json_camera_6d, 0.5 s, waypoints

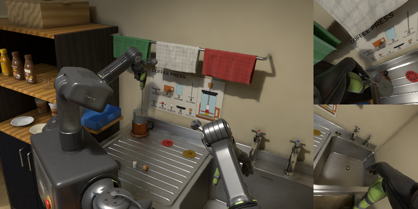R 230 228 866, -4 92 40, 82 -20 54, 96, tips 15 -12 123, 21 106 124, 4 106 125, -13 107 122, -28 104 102. L -78 -97 1472, -4 92 39, -26 37 -89, 0, tips 16 -38 124, 16 -54 126, 6 -45 63, -10 -42 56, -22 -42 51. Base. Camera 832, 4 -92 -40
{"right": {"position": [0.230, 0.228, 0.866], "rotation": [-0.574, -0.349, 0.741, 0.818, -0.195, 0.542], "gripper": 0.096, "thumb": [0.015, -0.012, 0.123], "index": [0.021, 0.106, 0.124], "middle": [0.004, 0.106, 0.125], "ring": [-0.013, 0.107, 0.122], "little": [-0.028, 0.104, 0.102]}, "left": {"position": [-0.078, -0.097, 1.472], "rotation": [0.964, 0.142, -0.227, -0.264, 0.366, -0.892], "gripper": 0.000, "thumb": [0.016, -0.038, 0.124], "index": [0.016, -0.054, 0.126], "middle": [0.006, -0.045, 0.063], "ring": [-0.010, -0.042, 0.056], "little": [-0.022, -0.042, 0.051]}, "base": [0.000, 0.000, 0.000]}

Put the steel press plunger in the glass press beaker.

{"right": {"position": [0.230, 0.229, 0.866], "rotation": [-0.574, -0.350, 0.740, 0.818, -0.194, 0.542], "gripper": 0.096, "thumb": [0.015, -0.012, 0.123], "index": [0.021, 0.106, 0.124], "middle": [0.004, 0.106, 0.125], "ring": [-0.013, 0.107, 0.122], "little": [-0.028, 0.104, 0.102]}, "left": {"position": [-0.094, -0.125, 1.535], "rotation": [0.981, 0.116, -0.154, -0.188, 0.389, -0.902], "gripper": 0.000, "thumb": [0.018, -0.052, 0.119], "index": [0.019, -0.039, 0.120], "middle": [0.006, -0.045, 0.063], "ring": [-0.011, -0.042, 0.056], "little": [-0.022, -0.042, 0.050]}, "base": [0.000, 0.000, 0.000]}
